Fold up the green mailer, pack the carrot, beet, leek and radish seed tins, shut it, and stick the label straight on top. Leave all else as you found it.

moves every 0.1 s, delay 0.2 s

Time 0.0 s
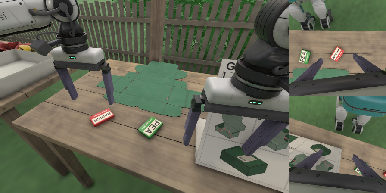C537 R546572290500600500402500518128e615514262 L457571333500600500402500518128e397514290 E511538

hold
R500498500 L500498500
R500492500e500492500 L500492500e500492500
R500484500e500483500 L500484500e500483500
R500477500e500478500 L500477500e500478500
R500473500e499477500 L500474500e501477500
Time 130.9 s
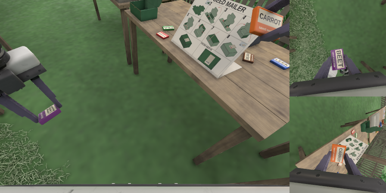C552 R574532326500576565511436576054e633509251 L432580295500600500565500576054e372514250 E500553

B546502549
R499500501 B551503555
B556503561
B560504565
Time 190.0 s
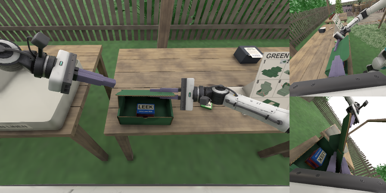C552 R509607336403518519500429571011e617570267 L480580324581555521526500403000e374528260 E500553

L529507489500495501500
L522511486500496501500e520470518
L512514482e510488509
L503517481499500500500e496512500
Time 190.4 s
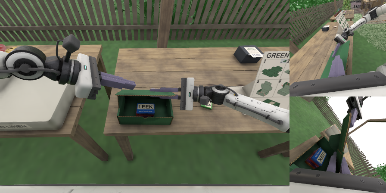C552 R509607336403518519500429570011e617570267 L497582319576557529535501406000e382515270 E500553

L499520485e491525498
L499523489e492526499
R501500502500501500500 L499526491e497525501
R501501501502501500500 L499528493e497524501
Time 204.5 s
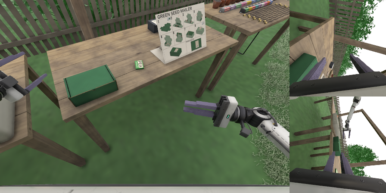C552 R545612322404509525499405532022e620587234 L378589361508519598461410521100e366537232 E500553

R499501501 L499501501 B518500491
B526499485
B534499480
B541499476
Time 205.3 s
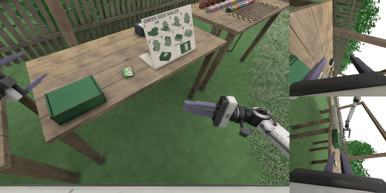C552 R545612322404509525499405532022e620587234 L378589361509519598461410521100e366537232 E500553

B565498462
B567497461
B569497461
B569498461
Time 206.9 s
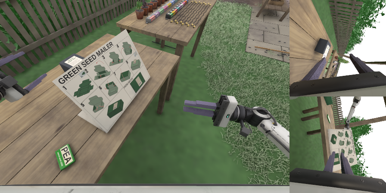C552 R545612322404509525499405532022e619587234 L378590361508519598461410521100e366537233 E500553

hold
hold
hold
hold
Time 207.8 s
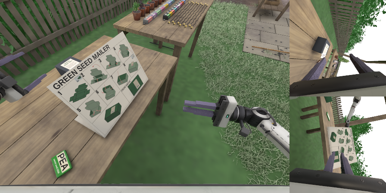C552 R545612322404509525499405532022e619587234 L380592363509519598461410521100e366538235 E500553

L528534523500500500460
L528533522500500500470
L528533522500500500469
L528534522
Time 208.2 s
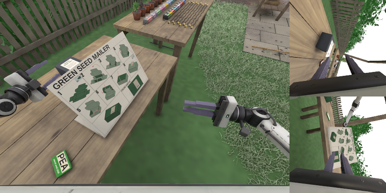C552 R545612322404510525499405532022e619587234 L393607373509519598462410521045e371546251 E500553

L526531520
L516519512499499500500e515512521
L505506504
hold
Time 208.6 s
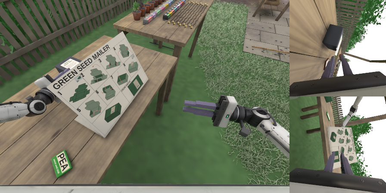C552 R545612322404510525499405532022e619587233 L403619381509519598461410521025e379555264 E500553

hold
L500500514
L500500527
L501500526
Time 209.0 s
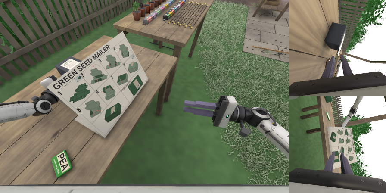C552 R545612322404509525499405532022e619587233 L403619382508519598461410521025e380555265 E500553

L500500519
L500499515
L500499514
L500500508
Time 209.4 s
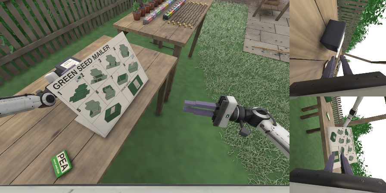C552 R545612322404509525499405532022e619587233 L403619393509519598461410521025e386557271 E500553

hold
L499500500
L499500500500500500474
hold
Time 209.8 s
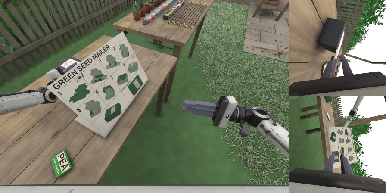C552 R545612322404509525499405532022e619587233 L403619395508519598461410521025e387558273 E500553

hold
hold
hold
hold
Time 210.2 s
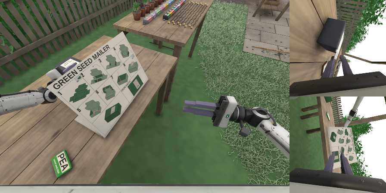C552 R545612322404509525499405532022e619587233 L403619395509519598461410521007e387558273 E500553

hold
hold
L502498499
L502489499
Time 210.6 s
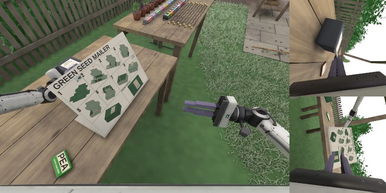C552 R545612322404509525499405532022e619587234 L402618396508519598462410520000e387558273 E500553

L502479499
L502473499
L499468500e489480494
L498466499e489478494
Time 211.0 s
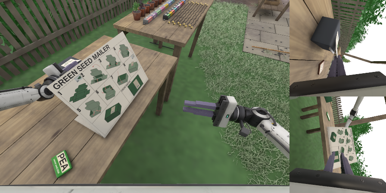C552 R545612322404509525499405532022e619587234 L403610395508519598461410521000e383553270 E500553

L494466491
L487469480
L479478469
L474487462
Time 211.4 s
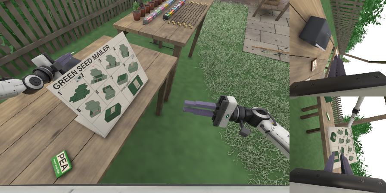C552 R545612322404509525499405532022e619587233 L400595391508520598461410521000e376544263 E500553

L472491459
L472491458
L472491458
L474492461
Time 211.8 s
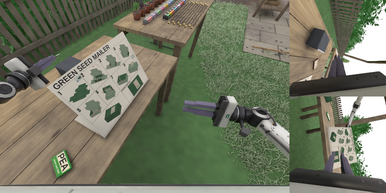C552 R545612322404509525499405532022e619587233 L387590371508520598461410521000e368539244 E500553

L484495477
L496499493
hold
hold
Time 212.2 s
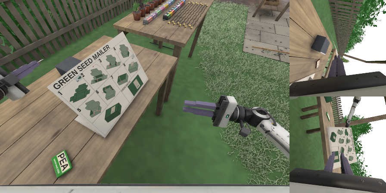C552 R545612322404509525499405532022e619587233 L381588362509519598461410521000e366537232 E500553

hold
B498500505
B496500513
B494500523
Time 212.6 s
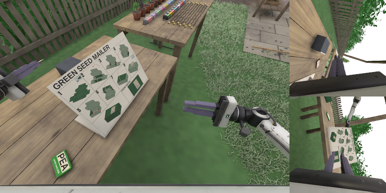C552 R545612322404509525499405532022e619587233 L381588362509520598461410521000e366537233 E500553

L498499499 B491500532
R499500500 B488500541
L499499499 B486499549
B485499556
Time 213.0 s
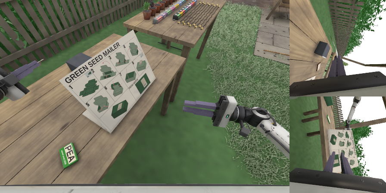C552 R544612322404509525499405532022e620587232 L381588362509519598461410521000e366537236 E500553

L500500499 B483499563
R499500501 B481499568
L499500499 B480499573
B479498576
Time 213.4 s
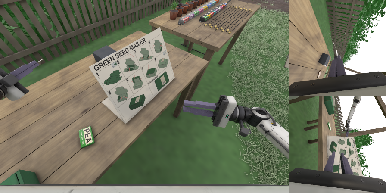C552 R544612322404509525499405532022e620587232 L381588362509519598461410521000e366537237 E500553

B479498578
B478498580
B478499580
B478499579
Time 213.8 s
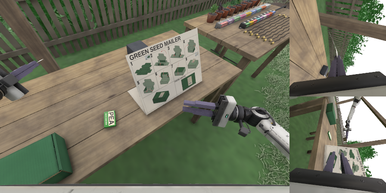C552 R544612322404509525499405532022e620587231 L380588362509519598461410521000e366537237 E500553

L500500500 B479498576
B480498573
B481499569
B483499563
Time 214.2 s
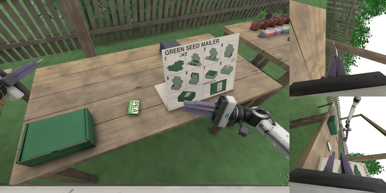C552 R544612322404509525499405532022e619587234 L380588362509519598461410521000e366537232 E500553

B485499557
R501500500 B487499550
L501500501 B488500542
R501500500 B490500533
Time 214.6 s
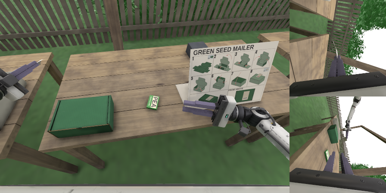C552 R544612322404509525499405532022e619587233 L380588362509519598461410521000e366537235 E500553

L501500501 B493500524
B496500515
R501501500 L502500502 B499500506
hold
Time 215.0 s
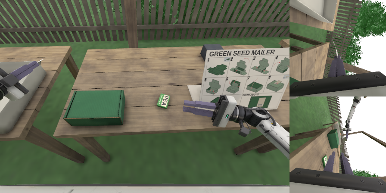C552 R544612322404509525499405532022e619587234 L381588362509519598461410521000e366537232 E500553

R501500500
hold
hold
hold
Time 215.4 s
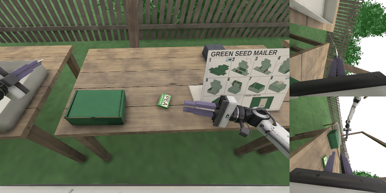C552 R545612322404509525499405532022e619587234 L381588362509519598461410521000e366537232 E500553

R485499504493503496497 L516502491500507500500
R469497507487505492500 L532505482500515500500
R463496507485506491500 L537506477500517500500
R464496508485507491500 L538506477500517500500
R465496508485507491496 L538506478500518500500
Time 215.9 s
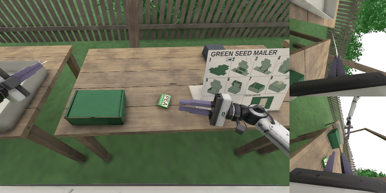C552 R534611324407522528493412547019e622583236 L392590356525519595465410527000e365537229 E500553

R465496508485506491494 L539506478500518500500
R464496508485506491500 L538507478500518500500
R464496508485507491500 L538507478500518500500
R464496508484507491500 L538507478500518500500
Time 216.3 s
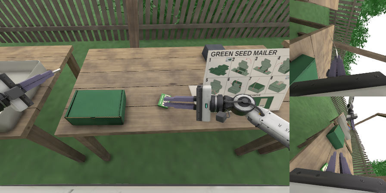C552 R518610328414541529487426566013e623576250 L408592346549519585474410535000e365536228 E500553

R465496508484507492496 L538506477500518500500
R465496508485507491500 L537506478500518500500
R465497508485507491500 L537506478500517500500
R465497509484507491500 L537506478500517500500
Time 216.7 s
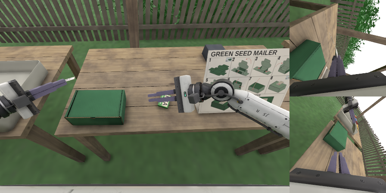C552 R502608331423559525486445583009e613575268 L425595337569519569484410541000e365538231 E500553

R465497508484507491500 L537506478500518500500
R464496508485506491500 L537506478500518500500
R464496508485506491491 L534506480500516500500
R465496508485507491500 L521503487500510500500e502501512
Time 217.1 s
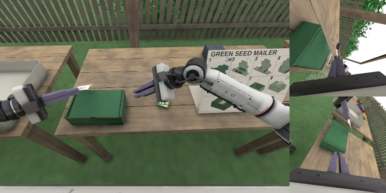C552 R486607335434574516488468594009e594572285 L441598327585519549495410543000e366540236 E500553

R465497507485507492500
R464496507485506492500
R466496507487506492500
R480497504492504495500
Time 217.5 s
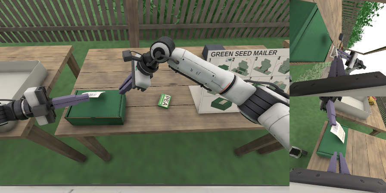C552 R473606338444583505494490599000e569564296 L447599324589519541499410544000e367540239 E500553

R494499502 L500500500
R501500501
R501500501501500500500
hold
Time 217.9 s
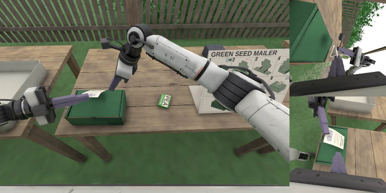C552 R465604339450587499498501600000e560559298 L447599324589519541499410544000e367540240 E500553

hold
hold
hold
hold
L501500501
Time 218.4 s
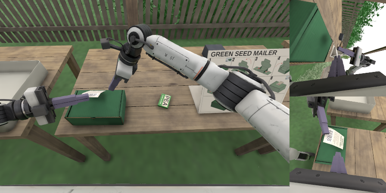C552 R465605339450587499498500600000e560559298 L447599324589519541499410544000e367540240 E500553

R501500499
hold
R500500500
hold
hold
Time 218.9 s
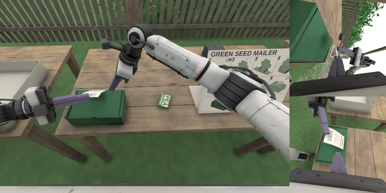C552 R466605339450587499498500600000e560560298 L447599324589519541499410544000e367540240 E500553

R488503500 L499510500
R475507500 L499520499
R469509500 L499521498
R471509500 L500518496
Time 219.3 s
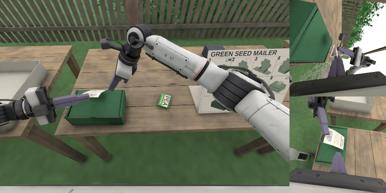C552 R462605339450587499498500600000e555559298 L447602324589519541499410544000e367542242 E500553

R473510500 L501515493
R476512500 L500515492
R484515500 L500515492
R494517500 L500514492
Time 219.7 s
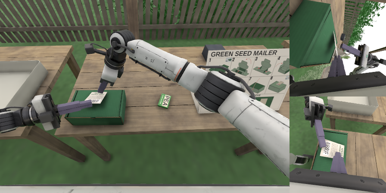C552 R448611339450587499498500600000e542558296 L447610321589519541499410544000e368545243 E500553

R499515501 L500508495
R501512500 L500503499
R500511500
R500510500 L500500500
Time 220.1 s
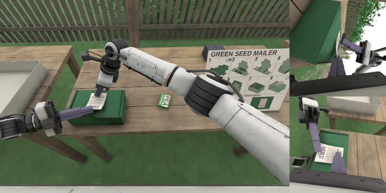C552 R447617339450587499498500600000e540560294 L447614319589519541499410544000e369546244 E500553

R500507500
hold
hold
L500500500500501500513
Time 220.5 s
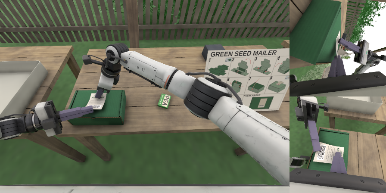C552 R446618339450586499498500600000e540560294 L447614319589519542499410544000e368546244 E500553

hold
hold
hold
hold
